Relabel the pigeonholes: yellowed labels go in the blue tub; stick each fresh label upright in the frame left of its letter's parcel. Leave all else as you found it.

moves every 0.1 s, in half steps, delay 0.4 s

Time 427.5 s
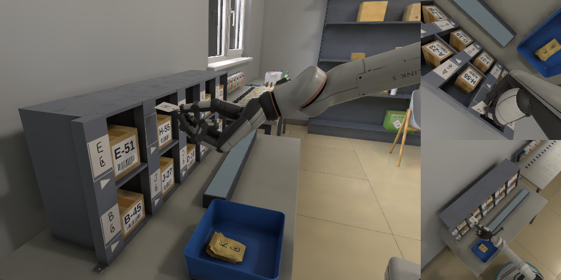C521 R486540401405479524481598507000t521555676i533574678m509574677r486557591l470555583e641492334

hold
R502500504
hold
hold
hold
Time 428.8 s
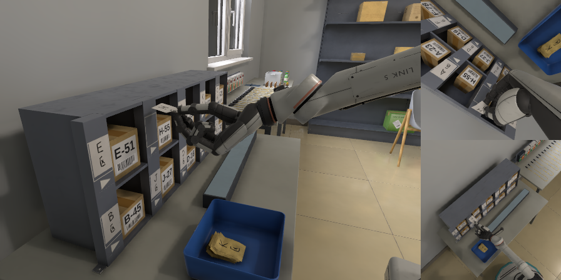C521 R484542403407473525473596504000t521555676i533574678m509574677r486557591l470555583e637492336

R493522503495500489500
R493514503493500486500
R495512503496500487500
R495506503497500488500
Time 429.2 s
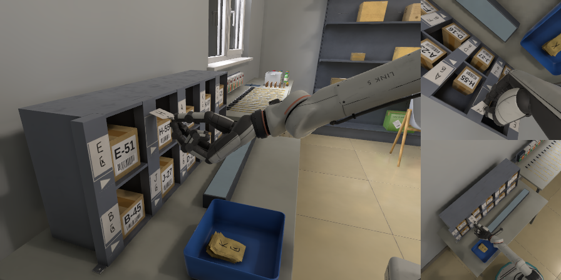C521 R481549404408472526471596502000t521555676i533574678m509574677r486557591l470555583e632492339

R495502503495500489500
R495500503495500489500
R495502503495500489500
R495502503494500487500
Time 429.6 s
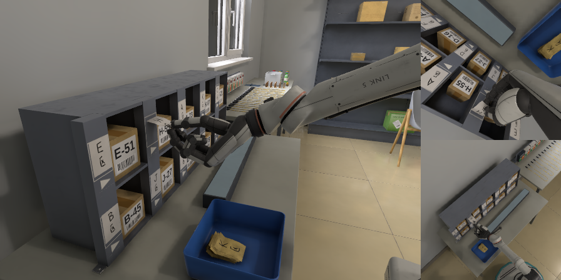C521 R479552405405482527481598499000t521555676i533574678m509574677r486557591l470555583e630492340

R495502503493500486500
R493500503494500483500
R491502504494500483500
R487502506494500483500
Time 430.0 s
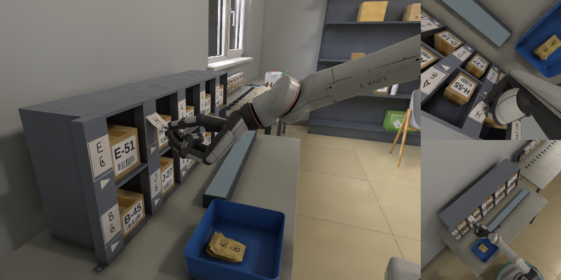C521 R478553405404492527490599495000t521555676i533574678m509574677r486557591l470555583e629492341

R487500506491500482500
R487500506490500480500
R484498508491500476500
R478496509489500472500
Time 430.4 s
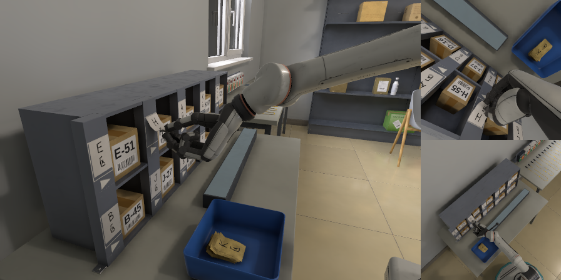C521 R475555406404506527503600491000t521555676i533574678m509574677r486557591l470555583e625492343

R480494510491500476500
R487496506495500485500
R495498503497500495500
R498498501
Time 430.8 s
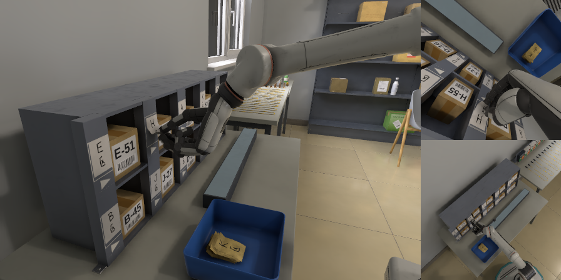C521 R472556408407526526522596483000t521555676i533574678m509574677r486557591l470555583e615494347

R500496500500500500500
hold
hold
hold
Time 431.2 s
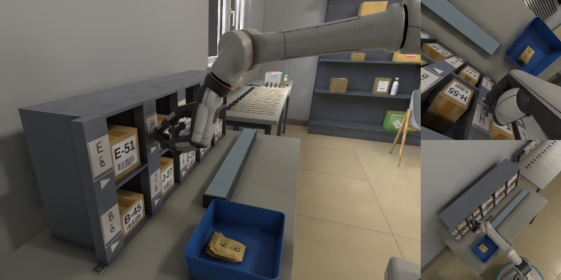C521 R470556408409534526529594481000t521555676i533574678m509574677r486557591l470555583e610495349

hold
hold
hold
R504498498
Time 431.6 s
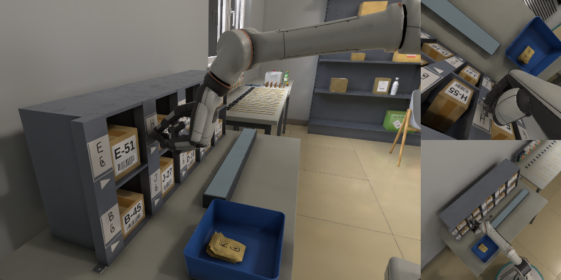C521 R470556408409534526530594481000t521555676i533574678m509574677r486557591l470555583e610495349

hold
hold
hold
hold
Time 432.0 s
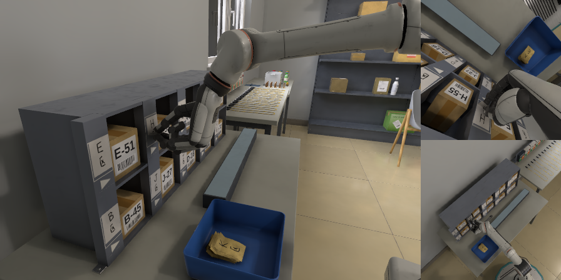C521 R470556408409534526529594481000t521555676i533574678m509574677r486557591l470555583e610495349

R500496496
R499496494502500499500
R496496497
R496498500
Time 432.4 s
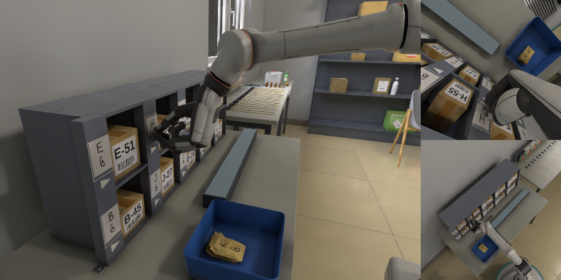C521 R470556408409534526529594481000t521555676i533575678m509574677r486557591l470555583e610495349

R496498502
R496498502
R495496503
R493496503
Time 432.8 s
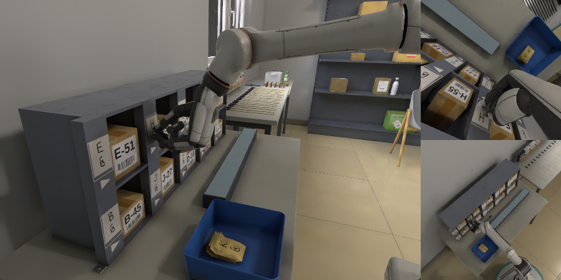C521 R469556408410534526530594481000t522554676i534576678m509574677r486557591l470555583e609495349

R502498499i500499500
hold
hold
hold
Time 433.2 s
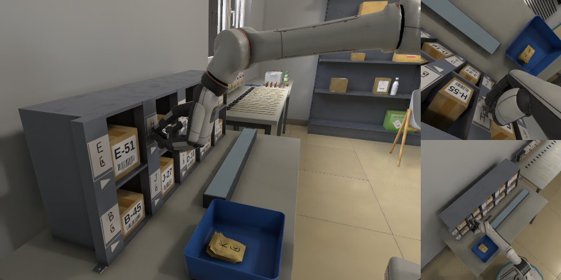C521 R468555408410534526530594481000t521555676i533575678m509574677r486557591l470555583e608496350

hold
hold
R498496501
R496496502
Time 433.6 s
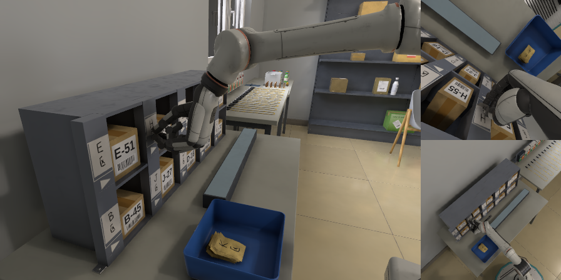C521 R468556408410534526530594482000t521555676i534574678m509574677r486557591l470555583e609496350

R495498503
R492498502
hold
Rt500499501
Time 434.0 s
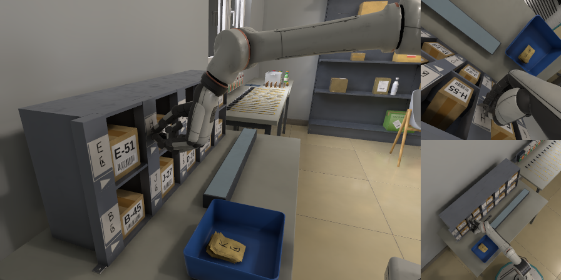C521 R468555408410534526530594482000t521555676i534574678m509573677r486557591l470555583e608496350

hold
hold
R495502503
R495504503t500499500i500499500
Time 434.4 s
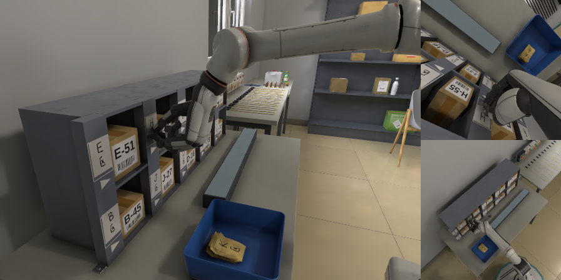C521 R468555408410534526530594482000t522557675i534575678m509574677r486557591l470555583e608496350

R495506503i500501500m500500499
R495506503t500498500i500501500m500501500
R495506503t500497500i500503500m500503500
R496508502t500496500i500503500m500503500
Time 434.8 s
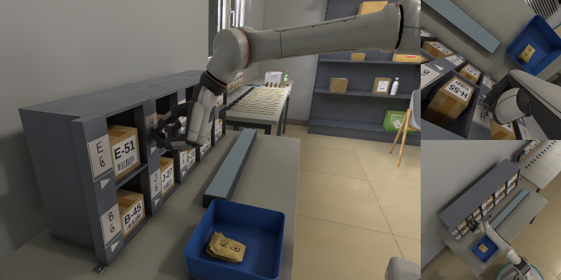C521 R468555408410534526530594482000t522557676i534575678m509575678r486557591l470555583e608496350

R498510501t500491501i500509500m500508500
R500510500t500482502i500512499m500512501r500500501l500500501
R502512499t500476502i500516499m500514501r500500502l500500502
R505514497t500472503i500519499
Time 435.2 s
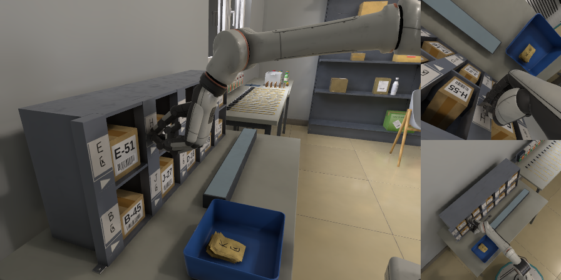C521 R467556408409533526529594482000t522557675i534578678m509577677r486557591l470555583e608496350

R503508501t500475503i500512500
R501502502t500479503i500500501
R499502503i500495502
R496502502t500485502i500495501
